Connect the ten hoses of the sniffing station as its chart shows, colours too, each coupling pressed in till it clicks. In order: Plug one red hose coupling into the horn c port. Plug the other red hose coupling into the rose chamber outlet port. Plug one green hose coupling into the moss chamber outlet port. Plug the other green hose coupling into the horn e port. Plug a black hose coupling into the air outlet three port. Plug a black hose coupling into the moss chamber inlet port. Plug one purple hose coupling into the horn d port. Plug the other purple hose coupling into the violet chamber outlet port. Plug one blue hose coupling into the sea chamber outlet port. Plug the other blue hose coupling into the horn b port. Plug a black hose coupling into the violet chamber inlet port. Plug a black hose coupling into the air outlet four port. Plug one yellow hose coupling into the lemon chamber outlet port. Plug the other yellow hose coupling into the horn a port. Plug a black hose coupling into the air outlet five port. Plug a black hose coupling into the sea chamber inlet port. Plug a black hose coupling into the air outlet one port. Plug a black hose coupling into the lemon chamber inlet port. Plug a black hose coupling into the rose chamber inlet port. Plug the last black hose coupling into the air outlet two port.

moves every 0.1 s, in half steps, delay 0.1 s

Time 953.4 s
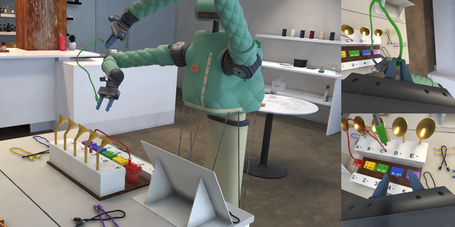C514 R417621736475576440407500538050e407572892 L420538738438578514466458584012e551453658

L500594514491506509500e441510534
L501592510491506509500e440522524
L501582506491504507500e440534512
L501574506493502505500e443542502
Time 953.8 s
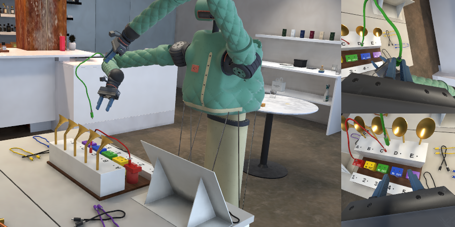C514 R416621736475576440407500538050e407572892 L419557742435575512472462588012e542453665

L501564504493502505500
L503546505495502505500
L504536503495502505500
L504524503
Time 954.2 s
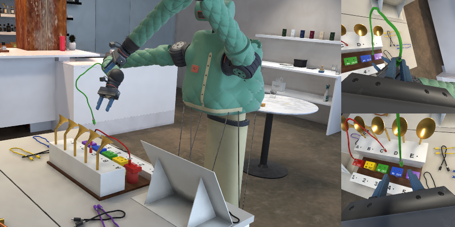C514 R416621736475576440407500538050e407572892 L418570742432573509474464590012e533461663

L504514503
hold
L504500501
hold
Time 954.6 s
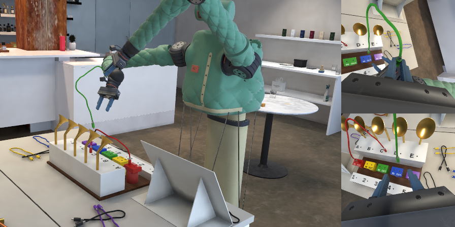C514 R417621736475576440407500538050e407572892 L418573743432572509475465590012e531465662

hold
hold
hold
L506496497
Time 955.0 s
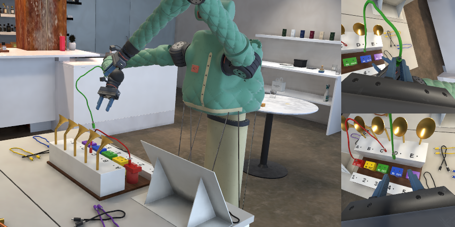C514 R417621736475576440407500538050e407572892 L418573743432572509475465590012e531465662

hold
hold
hold
hold
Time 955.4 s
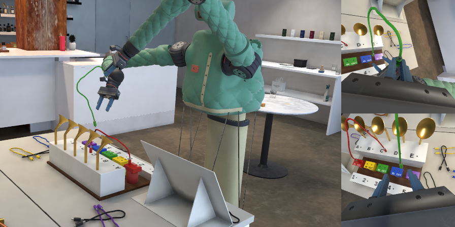C514 R417621736475576440407500538050e407572892 L418573742432572509475465590012e531465661

hold
hold
hold
hold
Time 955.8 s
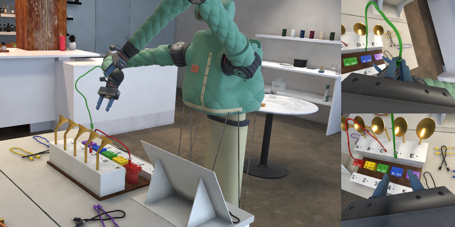C514 R416621736475576440407500538050e407572892 L418573742432572509475465590012e531465661

hold
hold
hold
hold
